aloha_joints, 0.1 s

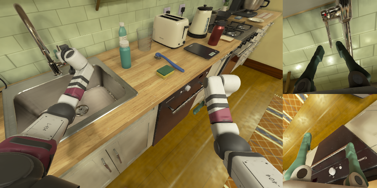R joints 52 6 61 11 -110 13, 562 -213 834, 0 0 -100, 0 100 0, 100. L joints 42 36 59 -37 -59 66, 605 587 1052, 50 85 -17, -86 50 0, 36. Torso joints 707. Camera 128 21 1357, 67 18 -72, 26 -97 0
[0.733, 0.626, 1.032, -0.646, -1.029, 1.154, 0.36, 0.902, 0.105, 1.061, 0.187, -1.921, 0.220, 1.00, 0.707]

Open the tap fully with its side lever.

[0.780, 0.647, 0.890, -0.664, -0.936, 1.203, 0.36, 0.903, 0.105, 1.059, 0.187, -1.920, 0.220, 1.00, 0.707]
